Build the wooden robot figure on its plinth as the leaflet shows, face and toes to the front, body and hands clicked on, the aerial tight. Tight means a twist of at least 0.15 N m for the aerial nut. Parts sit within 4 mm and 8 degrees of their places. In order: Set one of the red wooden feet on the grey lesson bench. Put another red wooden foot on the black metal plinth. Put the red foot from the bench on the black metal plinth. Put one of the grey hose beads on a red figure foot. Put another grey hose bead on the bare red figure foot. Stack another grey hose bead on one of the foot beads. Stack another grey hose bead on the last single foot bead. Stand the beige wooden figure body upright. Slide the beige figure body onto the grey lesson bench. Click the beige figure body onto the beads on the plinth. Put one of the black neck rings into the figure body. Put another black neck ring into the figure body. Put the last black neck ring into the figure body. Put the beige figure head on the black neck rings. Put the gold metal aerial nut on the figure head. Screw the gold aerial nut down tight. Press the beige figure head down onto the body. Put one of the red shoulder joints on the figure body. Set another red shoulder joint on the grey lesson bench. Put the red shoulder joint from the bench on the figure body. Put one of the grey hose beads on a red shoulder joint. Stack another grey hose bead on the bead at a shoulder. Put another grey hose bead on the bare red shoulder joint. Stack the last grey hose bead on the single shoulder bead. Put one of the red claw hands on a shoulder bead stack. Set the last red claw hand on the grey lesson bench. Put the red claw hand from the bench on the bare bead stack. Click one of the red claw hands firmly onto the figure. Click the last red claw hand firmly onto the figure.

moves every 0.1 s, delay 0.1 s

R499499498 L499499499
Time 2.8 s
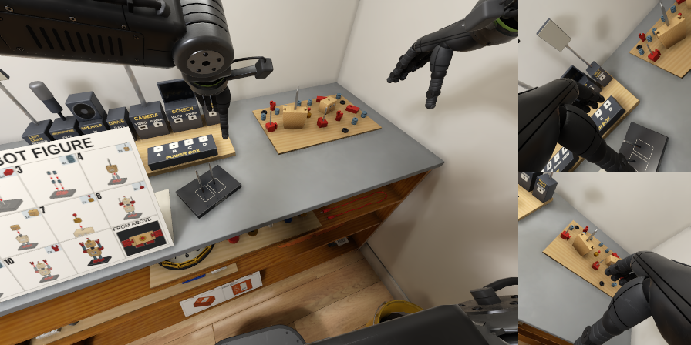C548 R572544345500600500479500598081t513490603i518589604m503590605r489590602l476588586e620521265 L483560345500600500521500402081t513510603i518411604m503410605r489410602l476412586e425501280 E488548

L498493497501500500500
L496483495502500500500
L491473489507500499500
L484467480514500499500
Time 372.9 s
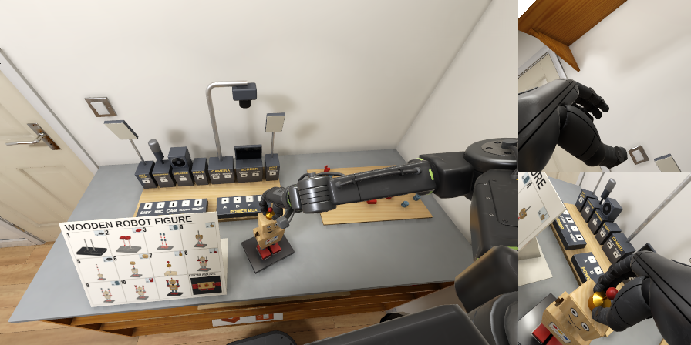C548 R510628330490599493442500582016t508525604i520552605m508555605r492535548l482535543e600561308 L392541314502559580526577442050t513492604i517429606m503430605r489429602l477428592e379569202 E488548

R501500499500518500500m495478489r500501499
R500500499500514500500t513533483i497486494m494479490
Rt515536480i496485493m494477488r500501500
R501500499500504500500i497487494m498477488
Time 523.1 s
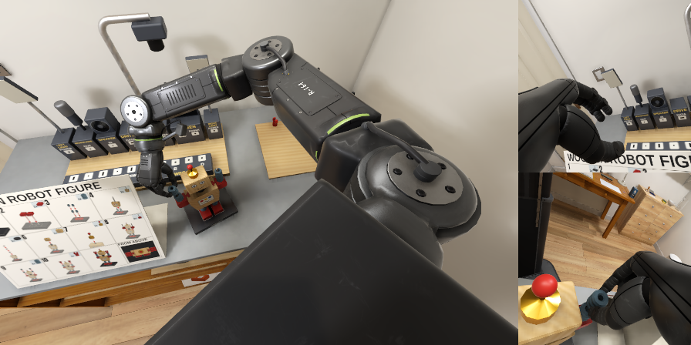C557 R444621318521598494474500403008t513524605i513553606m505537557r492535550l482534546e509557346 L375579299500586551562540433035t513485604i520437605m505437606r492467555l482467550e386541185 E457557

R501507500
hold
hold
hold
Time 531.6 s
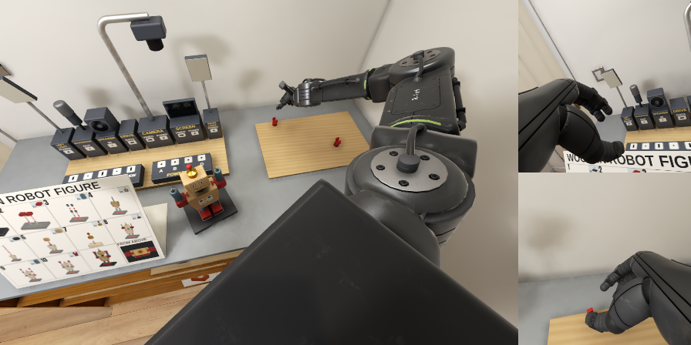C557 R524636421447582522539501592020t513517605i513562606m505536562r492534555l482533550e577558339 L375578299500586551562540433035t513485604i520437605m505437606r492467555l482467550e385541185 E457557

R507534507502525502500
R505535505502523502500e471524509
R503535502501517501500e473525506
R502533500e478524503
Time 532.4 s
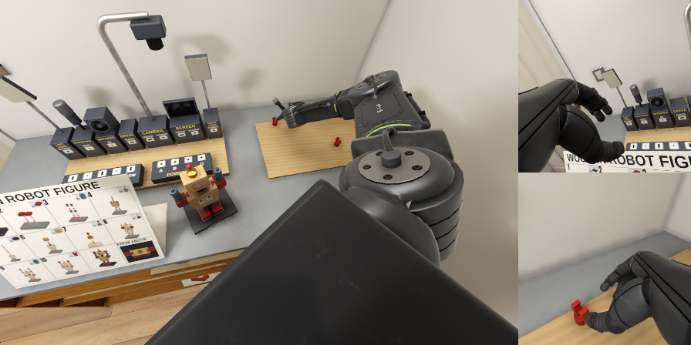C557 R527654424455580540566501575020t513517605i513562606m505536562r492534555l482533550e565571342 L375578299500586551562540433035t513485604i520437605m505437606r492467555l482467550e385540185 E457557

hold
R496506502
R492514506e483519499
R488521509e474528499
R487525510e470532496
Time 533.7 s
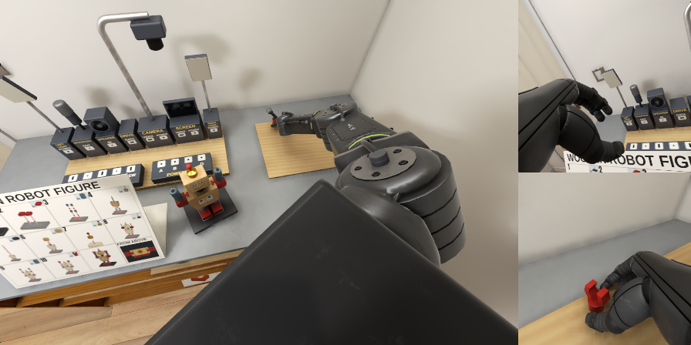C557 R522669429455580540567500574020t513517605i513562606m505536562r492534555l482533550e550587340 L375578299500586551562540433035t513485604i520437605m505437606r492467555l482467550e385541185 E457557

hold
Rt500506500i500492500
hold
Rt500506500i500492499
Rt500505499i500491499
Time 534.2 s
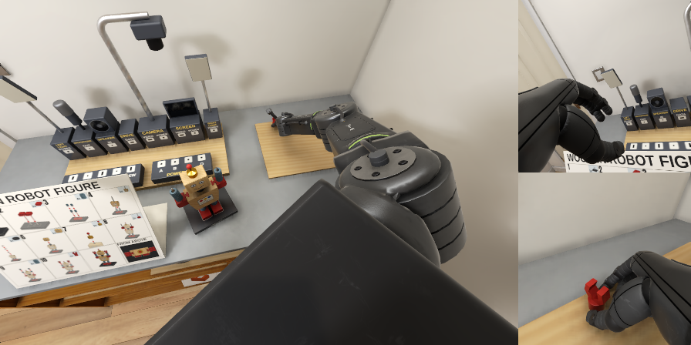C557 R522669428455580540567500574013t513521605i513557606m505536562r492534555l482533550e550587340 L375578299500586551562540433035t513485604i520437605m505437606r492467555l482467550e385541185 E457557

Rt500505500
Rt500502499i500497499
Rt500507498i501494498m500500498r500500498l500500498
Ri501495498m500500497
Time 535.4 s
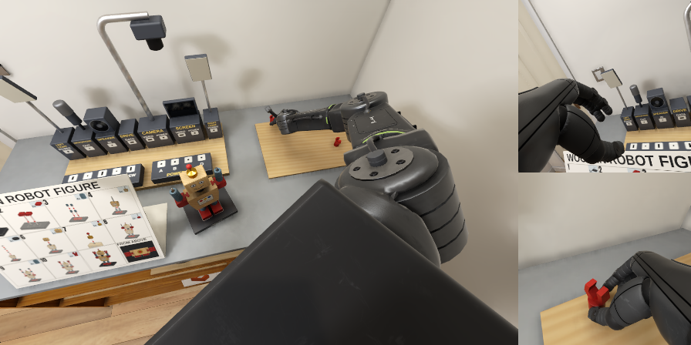C557 R518659421451580534556500583008t513523605i513552605m505536556r492534551l483533546e564579340 L375578299500586551562540433035t513485604i520437605m505437606r492467555l482467550e385541185 E457557

R475474456500476501500
R475474456500476501500m500501499r499501499l500501499
R475475456500476501500
R475475456500475501500
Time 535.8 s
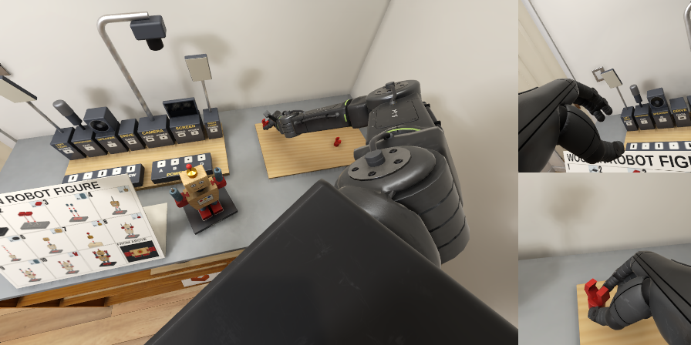C557 R510651407443580520533499594008t513524605i513552605m505537556r492534550l483533546e574572338 L375578299500586551562540433035t513485604i520437605m505437606r492467555l482467550e385541185 E457557

R475474456500475501500
R475474456499475501500
R475474455499476501500
R475475456499476501500
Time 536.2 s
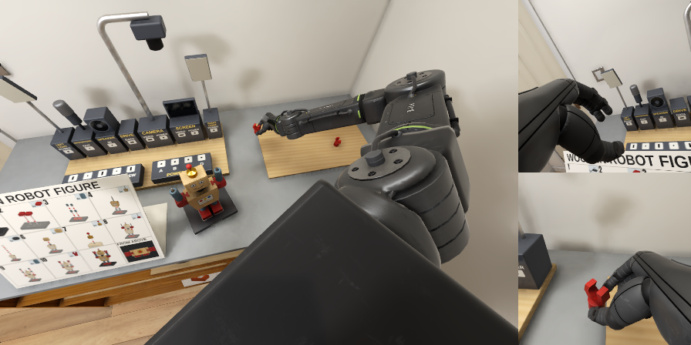C557 R501643392440580505507499600009t513523605i513552605m505537555r491534550l482534545e579565336 L375578299500586551562540433035t513485604i520437605m505437606r492467555l482467550e385541185 E457557

R475474456500476501500
R474474456500476501500
R474474456500475501500
R474474456499475501500
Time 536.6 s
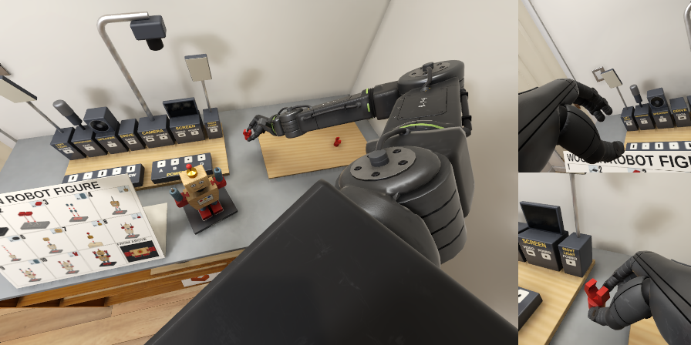C557 R493635378440579488480500598009t513523605i513552605m505537555r491534550l482534545e582561335 L375578299500586551562540433035t513485604i520437605m505437606r492467555l482467550e385541185 E457557

R475475456499476501500
R474474456499476501500e496490505
R474475455500476501500e493489507
R474474455500476501500e490491508
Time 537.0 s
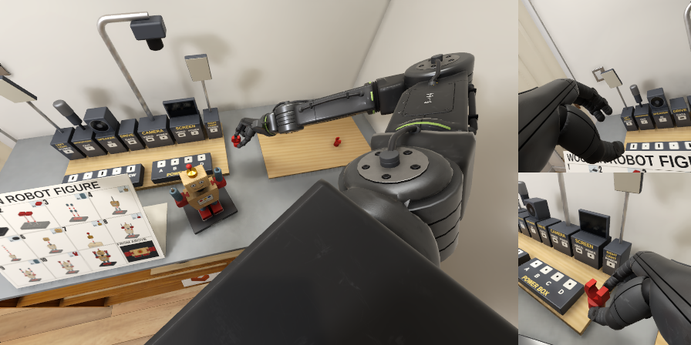C557 R484626363445579472455500589009t513523605i513552605m505537555r491534550l482534545e583558336 L375578299500586551562540433035t513485604i520437605m505437606r492467555l482467550e385541185 E457557

R474475455500476501500
R474475456499476501500
R477478461499479501500
R481482468499482501500
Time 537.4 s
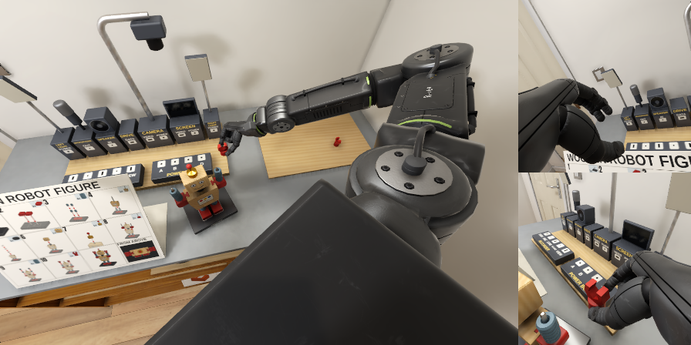C557 R476618349454579459433500574009t513523605i513552605m505537555r491534550l482534545e580555338 L375578299500586551562540433035t513485604i520437605m505437606r492467555l482467550e385541186 E457557

R487487477499488501500
R493493487500493500500
hold
R500498497500499500500
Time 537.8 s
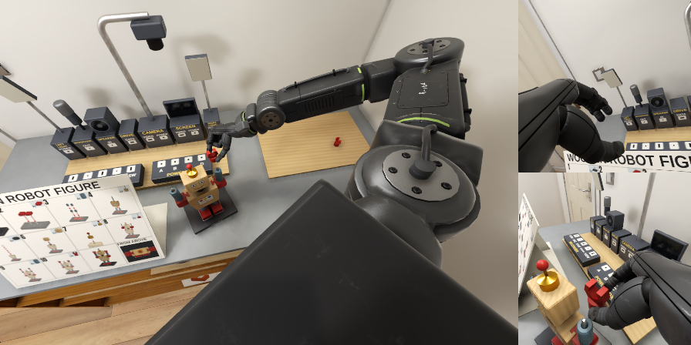C557 R471614340461578452422500563009t513523605i513552605m505537555r491534550l482534545e577554340 L375578299500586551562540433035t513485604i520437605m505437606r492467555l482467550e385541185 E457557

hold
hold
R504500493498500501500
R507501488497500502500
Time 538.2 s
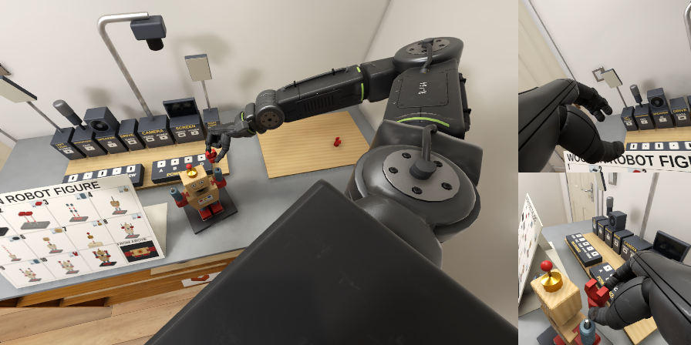C557 R471613340461578451422500562009t513523605i513552605m505537555r491534550l482534545e576554340 L375578299500586551562540433035t513485604i520437605m505437606r492467555l482467550e385541185 E457557

R508503487497500502500
R507506490497500502500
R504507494
R502508497
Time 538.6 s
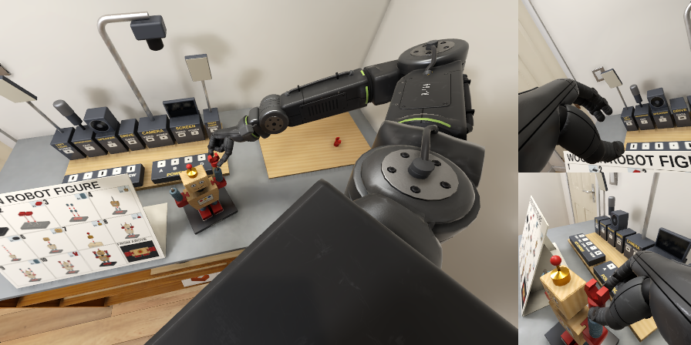C557 R473614337460576449422500562009t513523605i513552605m505537555r491534550l482534545e578554339 L375578299500586551562540433035t513485604i520437605m505437606r492467555l482467550e385541185 E457557

R501509498
R500509499
R500508499
R501507499
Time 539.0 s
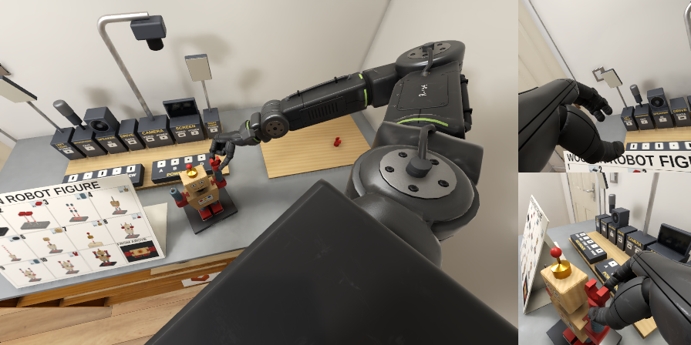C557 R473617336459575448422501562009t513523605i513552605m505537555r491534550l482534545e578555339 L375578299500586551562540433035t513485604i520437605m505437606r492467555l482467550e385541185 E457557

R501505498
hold
hold
hold
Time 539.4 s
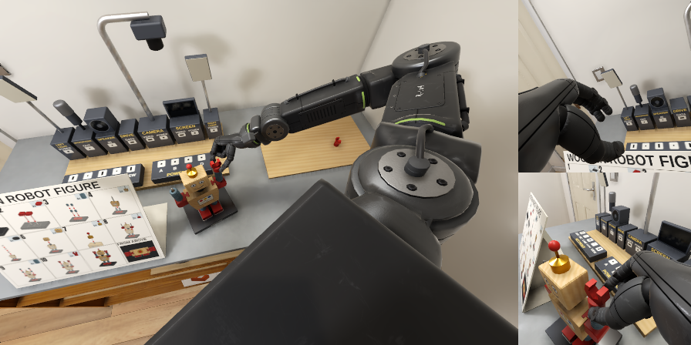C557 R473619336459575448422501562009t513523605i513552605m505537555r491534550l482534545e577556340 L375578299500586551562540433035t513485604i520437605m505437606r492467555l482467550e385541185 E457557

Rt501505499i501495499
Rt500502500i500498500
Rt500499500i500501500
Rt500499500
Rt500498500i500502500
Rt500498500i500502500
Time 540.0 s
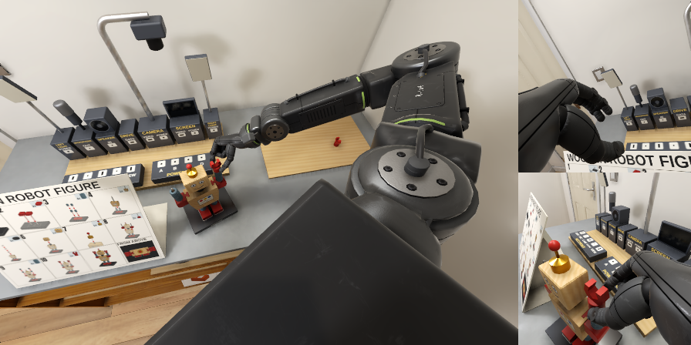C557 R473619336459575448422501562011t513522605i513554606m505537555r491534550l482534545e577556340 L375578299500586551562540433035t513485604i520437605m505437606r492467555l482467550e385541185 E457557

Rt500495500i500506500m500500501r500500501l500500501
Rt500497500m500499503r500499502
Rm500499504r500499503
Rm500500504l500500501
Rt500501500m500500504r500500502l500500501
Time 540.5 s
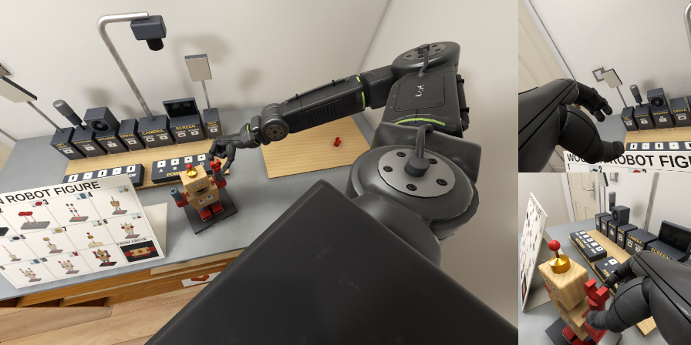C557 R473619336459575448422501562017t513518605i513560606m505537558r491533552l482534546e577556340 L375578299500586551562540433035t513485604i520437605m505437606r492467555l482467550e385541185 E457557

Rm500500502r500500502l500500501
R500498499m500500502l500500501
R500492499r500500502l500500501
R501482499l500500501
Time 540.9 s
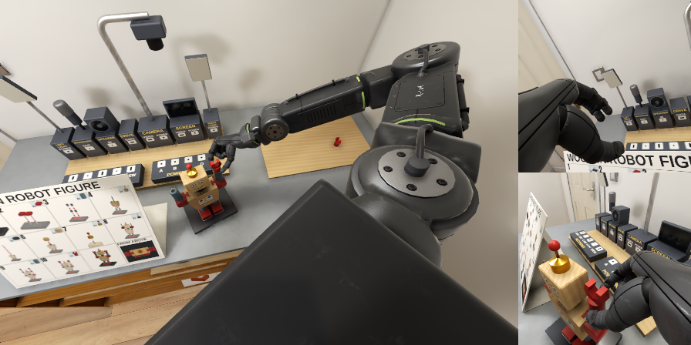C557 R473619336459575448422501562017t513519605i513560606m505536562r491533554l482534548e577556340 L375578299500586551562540433035t513485604i520437605m505437606r492467555l482467550e385541185 E457557

R501469499l500500501
R503461501
R508465509501506500500l501500501
R515478516501512499500
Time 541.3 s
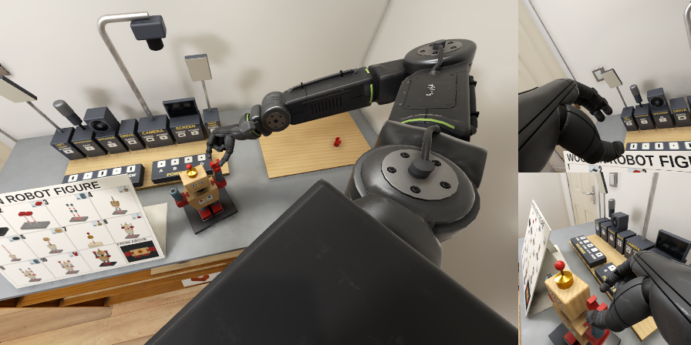C557 R474609336459575448422500562017t513519605i513560606m505537562r491533555l481534549e580554338 L375578299500586551562540433035t513485604i520437605m505437606r492467555l482467550e385541185 E457557

R519497521501518498500
R520511522502521498500l500499501
R520520522502523498500
R519523521502523498500
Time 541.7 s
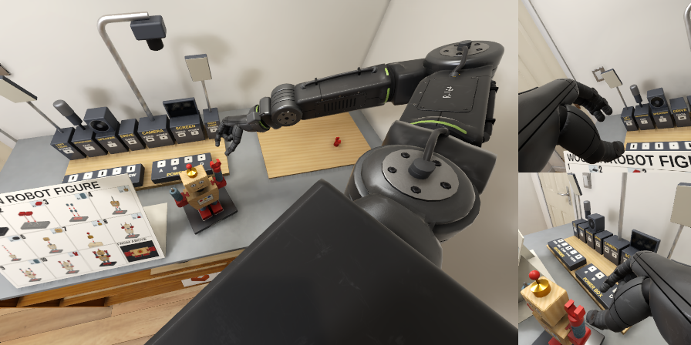C557 R479608344452577458435501576017t513519605i513560606m505537562r491533556l482533550e586552334 L375578299500586551562540433035t513485604i520437605m505437606r492467555l482467550e385541186 E457557

R518524520502524498500
R517525518502524498500
R516527517502524498500
R514528515502524498500
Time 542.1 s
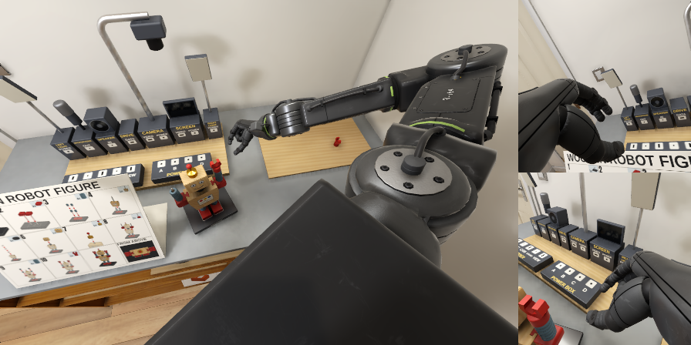C557 R485617351444579474458501591017t513519605i513560606m505537562r491533556l482533550e588553332 L375578299500586551562540433035t513485604i520437605m505437606r492467555l482467550e385541186 E457557

R512531513501524497500
R511532511501524497500
R509533509501523497500e477513515
R507533506501522498500
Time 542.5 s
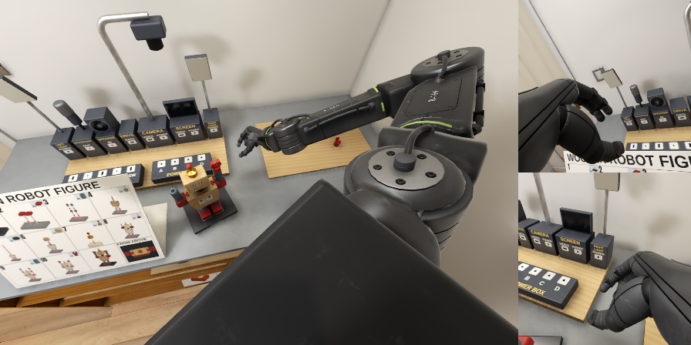C557 R489627356442581490484501599017t513519605i513560606m505537562r491533556l482533550e585555334 L375578299500586551562540433035t513485604i520437605m505437606r492467555l482467550e385541186 E457557

R504532503501516498500
R503529501
R502520500500504499500
hold
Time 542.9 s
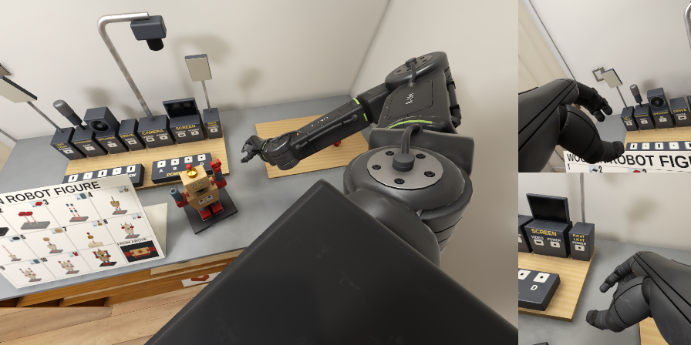C557 R490637358442582500501500600017t513519605i513560606m505537562r491533556l482533550e578560339 L375578299500586551562540433035t513485604i520437605m505437606r492467555l482467550e385541185 E457557

hold
hold
hold
B500499496
B498496482
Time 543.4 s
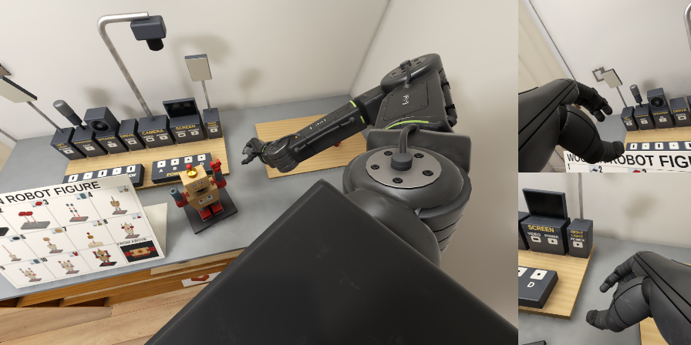C557 R490639358442582501502500600017t513519605i513560606m505537562r491533556l482533550e577561339 L375578299500586551562540433035t513485604i520437605m505437606r492467555l482467550e385541186 E457557

B497493464
R503500500 B495490448
B494488439
B493487436
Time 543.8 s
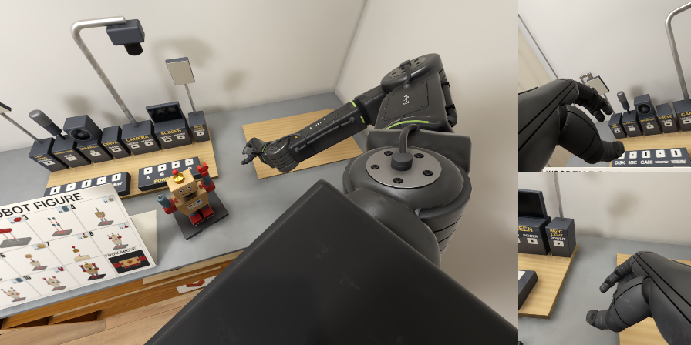C557 R491639358443582501502500600017t513519605i513560606m505537562r491533556l482533550e578561340 L375578299500586551562540433035t513485604i520437605m505437606r492467555l482467550e386541186 E457557

B494488441
B496491453
B498494470
hold
